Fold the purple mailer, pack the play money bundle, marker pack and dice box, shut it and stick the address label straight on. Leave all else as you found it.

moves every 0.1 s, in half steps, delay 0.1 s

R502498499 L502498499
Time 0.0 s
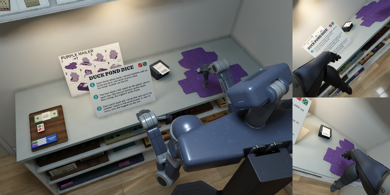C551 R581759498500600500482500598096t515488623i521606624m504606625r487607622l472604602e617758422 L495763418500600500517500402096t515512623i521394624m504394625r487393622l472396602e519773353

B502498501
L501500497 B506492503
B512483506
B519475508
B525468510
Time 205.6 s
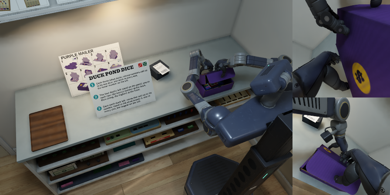C551 R617779531500600500466500594050t515514625i521579625m504580625r487576622l472577609e703746514 L603807559498600505407500462080t515500624i520406626m504406625r487406622l473406607e559762476

hold
Rt500500499i500499500
Rm499500500
Li500501499
hold
Rt500500501
R499506498m501500500
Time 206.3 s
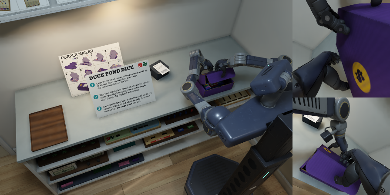C551 R617779531500600500466500594051t515513624i521578626m503579625r487575622l473575609e703746514 L603806559498600505407500462079t515500624i521406625m504406625r487406622l473406607e558762476

R500520500
R497528504 L500498496i500499501
R496530509
R495528512503500501500
R494528517508500502500 Li501500500
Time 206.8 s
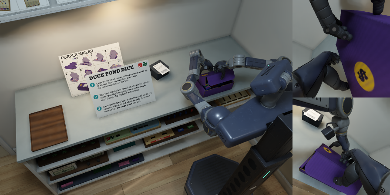C551 R617784532500600500465500594055t514508625i521578625m504579625r487575622l473575609e703749514 L603806559498600505407500462080t515500624i521405625m504406625r487406622l473406607e558762476

R496528514512502505500
R499528503517502506500
R503528494522500506500e517516493 Li501501500
R505528488523500508500i500501500
R506530485525500509500
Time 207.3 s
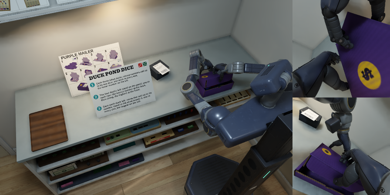C551 R616791534496599512466487593057t514506625i521577625m504579625r487575622l473575609e705754513 L603806559498600505407500462080t515500624i521405625m504406625r487406622l473406607e558762476

R506532483525500509500
R505524484518500508500
hold
Li502500500
R499502498 L498498496
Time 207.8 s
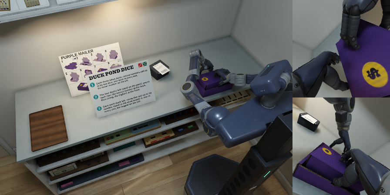C551 R617797531489595529467469589060t515506625i521580626m504582625r487576622l473575609e708760511 L603806559498600505407500462080t515500624i521406625m504406625r487406622l473406607e558762476

hold
R501500497495500496500t500503500i500499500m500499500r500499500
R503498494485500494500t500501500i501500500m500500501r500500501 Li501501501
R504496491480500493500t500499500i500501500m500501500r500501500l500502500e497484504
R505496488477500492500t500498500i500502500m500502500r500502500l500503500e496482505
R506500485480500493500t500496500i499504500m500502499r500504499l500505500 Li500501500
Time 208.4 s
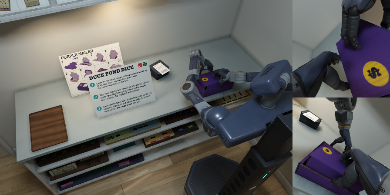C551 R618796531491597523467476591063t515505624i522581626m504584626r487577622l473575609e708758511 L603806559498600505407500462080t515500624i522405626m504406625r487406622l473406607e558762476

R505504484483500494500t500493500i500512500m500508500r500512499l500511500 Li499500500
R505506484484502495500t500492500i500515499m500512499r500517500l500519497
R506508483485502494500t500496500i500515499m499511500r500514500 Li499499499
R506510481488500495500i500505500m499508500r500508500
R506510481488500495500i500498500m499504500
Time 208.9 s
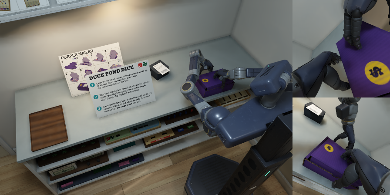C551 R619797526497600507466493594085t515496625i521596625m505596625r487593622l473594607e707757512 L603806559498600505407500462080t515500624i521406626m504406625r487406622l473406607e558762476

R506508481489500497500m499500500
R507506480492500498500m500496500
R507506480494500497500m500494500
R506506481m500494501
R504506482497500499500m500494501
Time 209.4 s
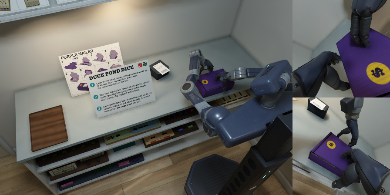C551 R621799521501600498466502594089t515496625i521597625m504603624r487598622l473597606e707758511 L603806559498600505407500462080t515500624i521405625m504406625r487406622l473406607e558762476

R505504484497500499500m500495501e502498499
R504504486m500495501e497496499
hold
R500500496m500496500
hold
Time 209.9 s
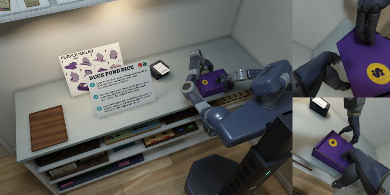C551 R623800518502600496466504594086t515496625i521597625m504598625r487598622l473597606e707758511 L603806559498600505407500462080t515500624i521405625m504406625r487406622l473406607e558762476

Rm501497500
R499482498t500501500i500498500r500497500l500498501 L496484502t500491500i500510500m500508500r500508500l500508502
R499452498t501507501i500495501m500498500 L490458510t500487500i500514500m500512500r500511500l500512502
R506438503499494498500t501514501i500491501m500496500 L480432509t500488500i500513500m500512500r500511500l500512501
R516444512499484498500t501516501i500491501m500496500e528474489 L470414496t500489500i500513500m500512500r500512500l500508499e488450502
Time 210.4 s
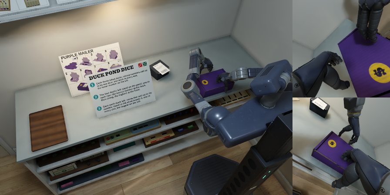C551 R623796518502600496466505594081t515498625i521595625m504594625r487595622l473596607e707756512 L602802561498600505407500462064t515493624i521415625m504413626r487413622l473414610e560759477

R526462522499472498500t500496499i500503499m500501500e551486477 L463416486503494501500t500490500i500512500m500512500r500512500l499508499
R538480532499460498500i500506499m500503500 L456432483506486499500t500491500i500505500m500507500r500511500l500503500
R544490538496454497500 L454456482510474497500t500498500i500504500m500506500r500506500l500505500
R545492541498452496500 L451478486513464495500t500497500l500503500
R545490541499452498500 L451490486517458493500t500500499i500500501m500501500
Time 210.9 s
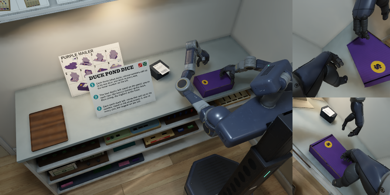C551 R630787524504600495444507583077t515501625i521593625m504594625r487595622l473596607e720754505 L593784559498600508410502456036t515479624i521428625m504428626r487429622l473425609e547753473

R546492538499452498500 L450494484517456493500t500493499i500503500m500502499
R546492538498452496500 L452494483517456493500t500498500i500501500m500501500
R547492540500452496500 L453494485517456493500t500497500i500503499m500502500
R547492540500452496500 L454494487517456493500t500501501i500499500m500499500e454512454
R546492538498452496500 L454494487518456495500i500499500m500499500e461508458
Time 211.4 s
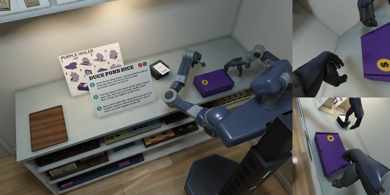C551 R644785537509599497412510546079t515500624i521594625m504594625r487595622l473596607e728759497 L578782556497597524439517423029t515475624i521432625m504432625r487430622l472428609e529761459

R546490538499450498500 L453492485518456495500e470514462
R546492538499450498500 L455494484517456493500
R546492538500452496500 L456496486517456493500
R546492538500452496500e477474524 L455494488517456493500
R535492531499462498500 L455492488515456494500
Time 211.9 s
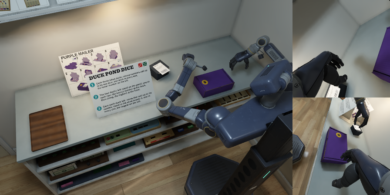C551 R657783548512599500401512502079t515500624i521594625m504594625r487595622l473596607e726758500 L565780553490592537476534409030t515476625i521431625m504431625r487430622l472428609e521766449

R520494516499478498500 L454494487516456496500
R509498504 L454492487518456495500
R502498499501498497500 L454492487518454495500
L454494487518454495500e512518505
L455494488518456495500
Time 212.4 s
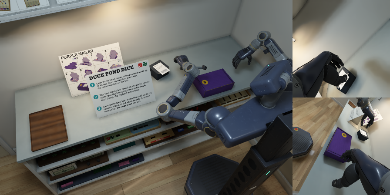C551 R662782553514599502402514483079t515500624i521594625m504594625r487595622l473596607e723755503 L552778550478587545516549414030t515476625i521431625m504431625r487430622l472428609e522774446

L455494488518456495500
L455494488515456494500
L466496491511466496500
L484498495506482499500
hold
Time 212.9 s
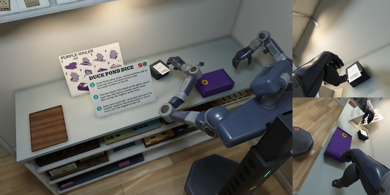C551 R662782553514599502403514483079t515500624i521594625m504594625r487595622l473596607e723755503 L540776548464581546549558435030t515476625i521431625m504431625r487430622l472428609e526778448

hold
hold
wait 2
L500500500
hold
hold
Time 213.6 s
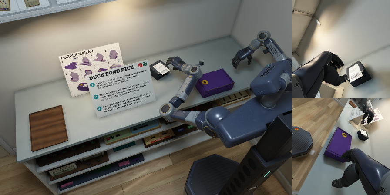C551 R662782553514599502403514483079t515500624i521594625m504594625r487595622l473596607e723755503 L540777548463581546551559437030t515476625i521431625m504431625r487430622l472428609e527778448

hold
L496530497516500512500
L495560498530500525500e502552458
L495574498536500528500e507556455
L494572501535500526500e514550463
L493570508525502521500e515538478
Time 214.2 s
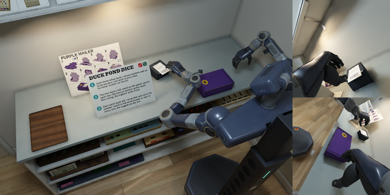C551 R662782553514599502403514483079t515500624i521594625m504594625r487595622l473596607e723755503 L539784549454569556543573446030t515476625i521431625m504431625r487430622l472428609e527787442

L488564516517502514500e515522494
L481554520509500509500
L479540523505500504500
L477522524
L478506526
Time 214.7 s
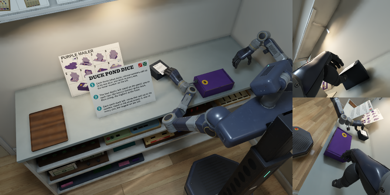C551 R662782553514599502403514483079t515500624i521594625m504594625r487595622l473596607e723755503 L534802554446550568531587461030t515476625i521431625m504431625r487430622l472428609e531793440

L475500525
L479498523
L487498514
hold
hold
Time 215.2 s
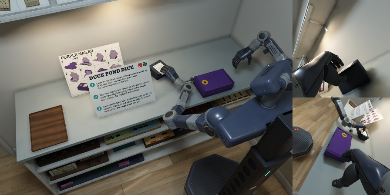C551 R662782553514599502403514483079t515500624i521594625m504594625r487595622l473596607e723755503 L529803561446550568531587461030t515476625i521431625m504431625r487430622l472428609e532791444

hold
hold
Lt500495500i500504500m500504500r500505500l500504500
Lt500494500m500505500r500506500l500505500
Lt500494500i500505500m500505500r500506500l500505500
Lt500495500i500505500m500505500r500506500l500505500
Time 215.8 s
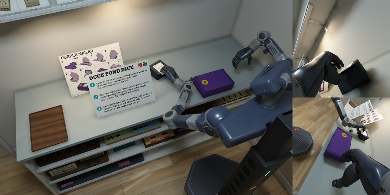C551 R662782553514599502403514483079t515500624i521594625m504594625r487595622l473596607e723755503 L529803561446550568531587461022t515471625i521434625m504435625r487435622l472432609e532791444

Lt500495500i500505500m500505500r500506500l500505500
Lt500495500i500505500m500505500r500506500l500505500
Lt500495500i500505500m500505500r500506500l500505500
Lt500495500i500505500m500505500r500506500l500505500
Lt500494500i500505500m500506500r500506499l501506500
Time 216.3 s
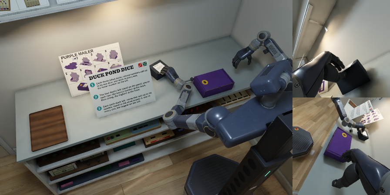C551 R662782553514599502403514483079t515500624i521594625m504594625r487595622l473596607e723755503 L529803561446550568531587461006t516464625i521442625m504442626r487444622l472440609e532791444

Lt499494500i500505500m500506500l501506500
Lt500497499i500502500m500501499r500501499l500506500
Lt501489496i500505498m501503498r501502499
Lt502482493i499509496m501505497r501503499
Lt502479491i499512495m501507496
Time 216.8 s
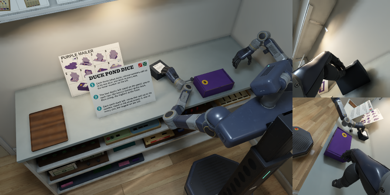C551 R662782553514599502403514483079t515500624i521594625m504594625r487595622l473596607e723755503 L529803561446550568530587461000t515459624i521445626m504445626r487447622l472448609e532791444

L499500498m500508496r501504498
L499492498i499512495r501505498l500501500
L501480497
L501468497r500504498e491488505
R501498497 L500458496503500501500e489484506
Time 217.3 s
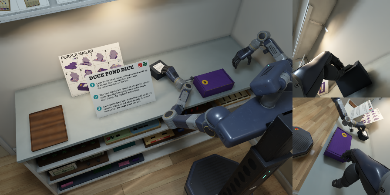C551 R662782553514599502403514483079t515500624i521594625m504594625r487595622l473596607e723755503 L529800561446550568531587460000t515456623i520446625m504446625r488449621l472449609e532790444

L500448496505500502500i500512495e491484505
L500440496507500505500t502483493r500499501e491484505
L503436494508500507500e491484505
L511434487507500505500e492486502
L527436469505500504500e491492496
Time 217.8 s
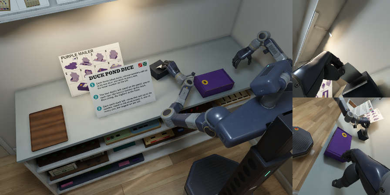C551 R662782553514599502403514483079t515500624i521594625m504594625r487595622l473596607e723755503 L530785560444544570527590465000t515456623i521446625m504446625r488450621l472450609e529786444

L546446454504502503500e492500490
L565464457503504501500e504506498
L583484468500508500500e515510510
L597498477500510500500e524512519
L600502479500510500500e529512523
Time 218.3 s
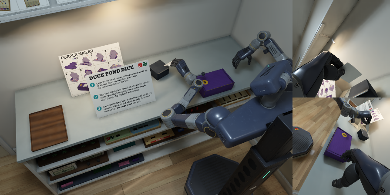C551 R662782553514599502403514483079t515500624i521594625m504594625r487595622l473596607e723755503 L547775551447542573525591466000t515456623i521446625m504446625r488450621l472450609e528786444

L600504479500510500500e531510527
L598504478500510500500e533510527
L598502478500512500500e537510530
L598502478500512500500e540508531
L599504480500510500500e545506532
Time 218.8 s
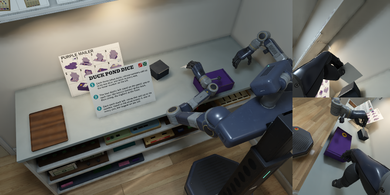C551 R662782553514599502403514483079t515500624i521594625m504594625r487595622l473596607e723755503 L574776546455542578521591463000t515456623i521446625m504446625r488450621l472450609e537789451

L599502480500510500500e550504532
L598502478500512500500e550504532
L598502478500512500500e551502531
L598502478500512500500t502484493i498513494r500501500e558500530
L598502478500510500500e561498528
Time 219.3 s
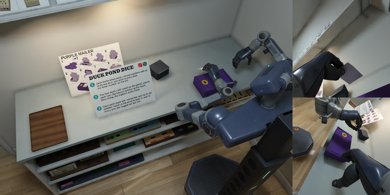C551 R662782553514599502403514483079t515500624i521594625m504594625r487595622l473596607e723755503 L602777541463542583517591461000t515456623i521446625m504446625r488450621l472450609e550791459

L598502478500510500500e565498526
L590502480500510500500e560498522
L555500488502508499500e536498512
L518500495
hold
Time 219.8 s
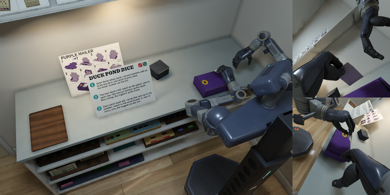C551 R663782553514599502402514483079t515500624i521594625m504594625r487595622l473596607e723755503 L623778537470542585514591460000t515456623i519446625m504446625r488451621l472450609e566790465

hold
L498498496
hold
R489504501 L497506499499500503500
R472512506 L496522500498502505500
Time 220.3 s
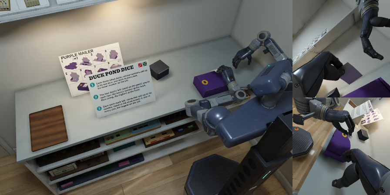C551 R662782553514599502402514483079t515500624i521594625m504594625r487595622l473596607e723755503 L623778537470542586514591460000t515456623i519446625m504446625r488451621l472450609e565790465

R458520511 L493534499497504506500
R454522512 L493538499497504506500
R464516509 L498536492498504505500
R483506502 L503532485
L505530479t502485494i501514494r500501500e501510493
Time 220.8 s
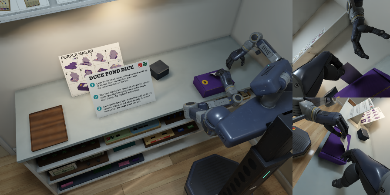C551 R653787557514599502403514483079t515500624i521594625m504594625r487595622l473596607e716757507 L622787536470542586507590458000t515456623i519446625m504446625r488451621l472450609e563793462

L506530478
R499498498 L506532481
L504534482
L502526487
L501512493
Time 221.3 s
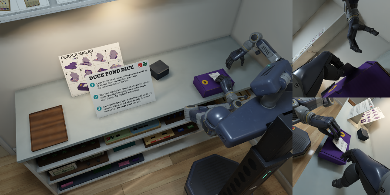C551 R653787557514599502403514483079t515500624i521594625m504594625r487595622l473596607e716757507 L624796532470542586507590458000t515456624i522446625m504446625r488452621l472450609e564797460

hold
hold
hold
hold
R498498496
L498496496
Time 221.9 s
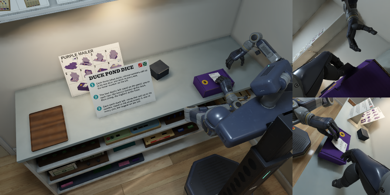C551 R653787557514599502403514483079t515500624i521594625m504594625r487595622l473596607e716757507 L624797532470542586507590458000t515456624i522446625m504446625r488452621l472450609e564797459

R498498496
hold
hold
R468502488e489498506 L502500499500498500500
R437508477e479500512 L504500500500494500500
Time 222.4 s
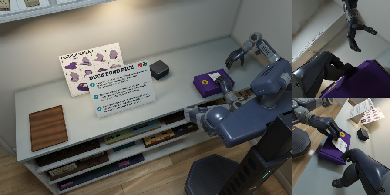C551 R652787556514599502402514483079t515500624i521594625m504594625r487595622l473596607e716757507 L624797531470542586507590458000t515456624i522446625m504446625r488452621l472450609e564797459

R426510472 L504498500500492500500
R426510474 L504498500500494500500
R426510474501500502500 L504498500
R434508475 L500498500500498500500
R459504484 L499498498
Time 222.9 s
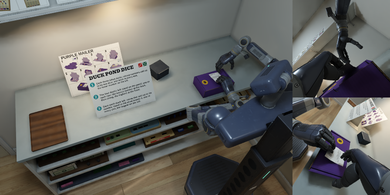C551 R632790550514599502402514483079t515500624i521594625m504594625r487595622l473596607e708758511 L625797532466542584509590458000t515456624i522446625m504446625r488452621l472450609e568797460

hold
R498500496
hold
R499502498e502496499
R499516498e502502499
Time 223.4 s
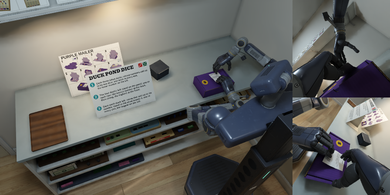C551 R629791549513599502402513483079t515500624i521594625m504594625r487595622l473596607e706759512 L625797532466543584509590458000t515456624i522446625m504446625r488452621l472450609e568797460

R500532496502498499500
R500536496
R500532496
R500526496 Lt502486494m501507496r500501500
R498520496
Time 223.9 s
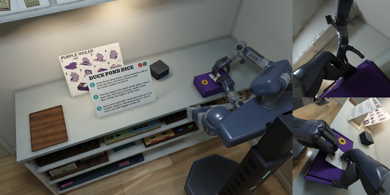C551 R629798549513599503403513482079t515500624i521594625m504594625r487595622l473596607e707762511 L625797532466543584509590458000t516457624i522446625m504446625r488452621l472450609e568797460

R501518497
hold
Ri502502501m499502501
hold
Rm499503501 Lt501489496i498511495m500505498r500501500
